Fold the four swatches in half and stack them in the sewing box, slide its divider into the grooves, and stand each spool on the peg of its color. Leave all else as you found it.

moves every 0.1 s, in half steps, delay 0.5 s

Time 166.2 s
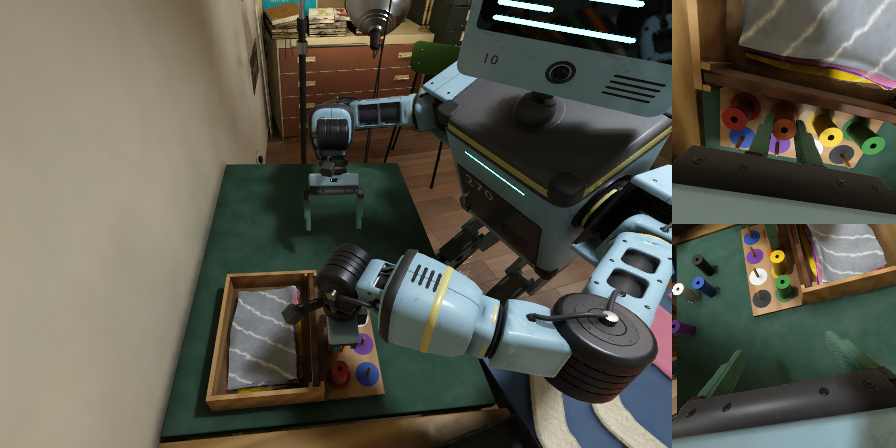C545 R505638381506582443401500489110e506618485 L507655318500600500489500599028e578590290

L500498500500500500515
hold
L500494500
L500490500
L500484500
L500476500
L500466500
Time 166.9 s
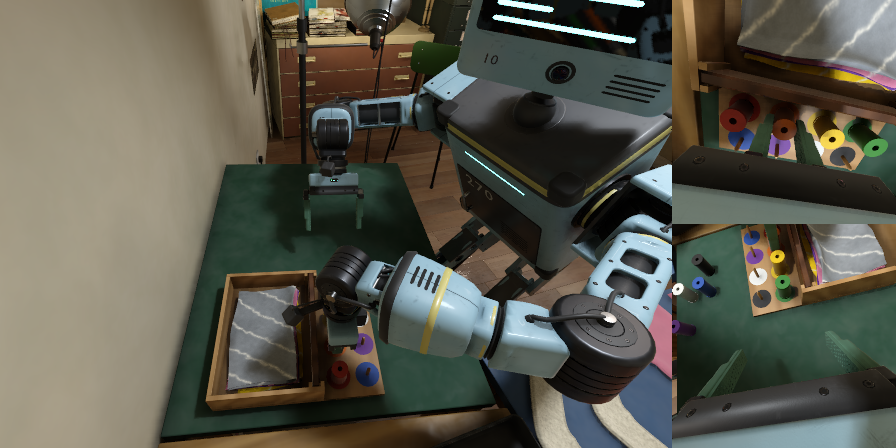C545 R505638381506582443401500489110e506618485 L507656318500600500489500599032e578590290

L504460500
L522460501e511472490
L540464503
L559476506
L567486507
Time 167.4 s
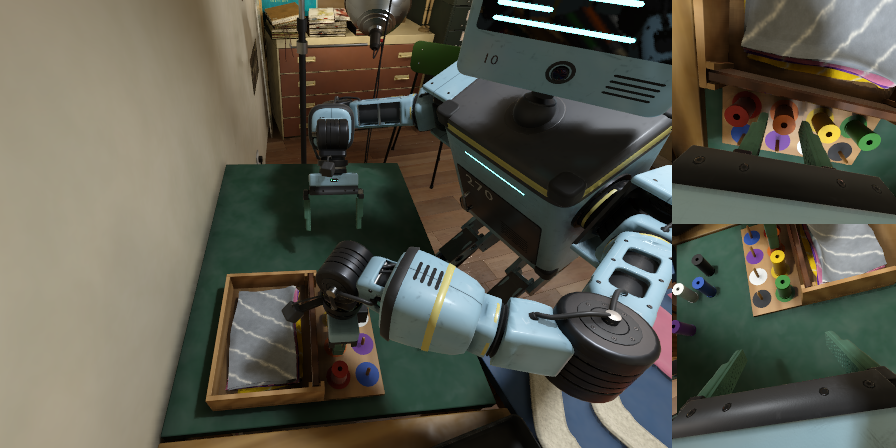C545 R505638381506582443401500489110e506618485 L507652318500600500489500599043e578589289

L569496508
L567500507e543492469
L567504507e542494471
L570504506e541496475
L569504508e540498477
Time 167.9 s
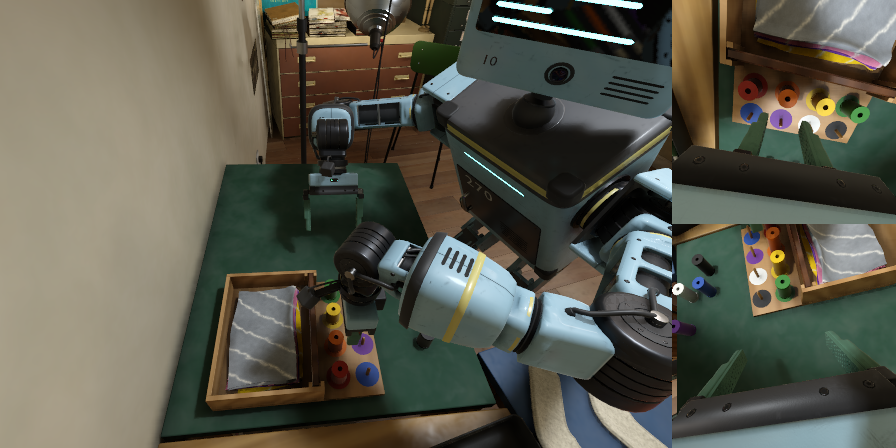C545 R505638381506582443401500489110e506619485 L515643319499600500489500599043e584583285

L567506507e539502478
L565510506e541504478
L565518506e541504479
L557528507e532510484
L542538504
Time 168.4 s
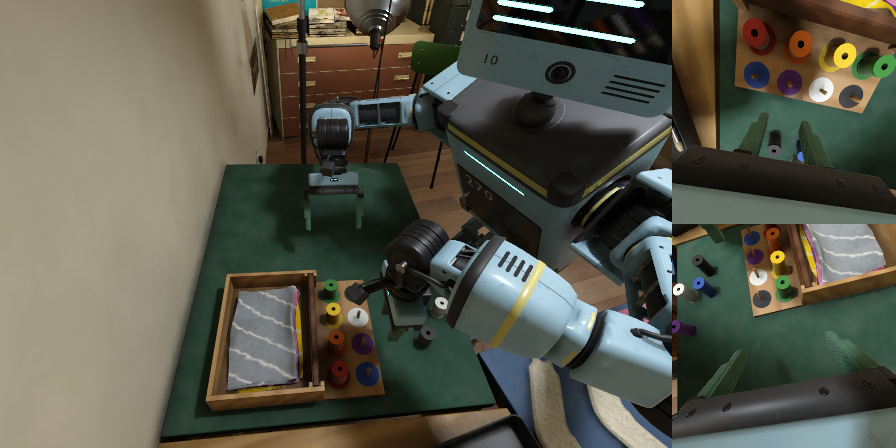C545 R505638381506582443401500489110e506618485 L533642321499600500489500599043e596581276

L523544502
L506542501
L500538500
L499530502
L500516500
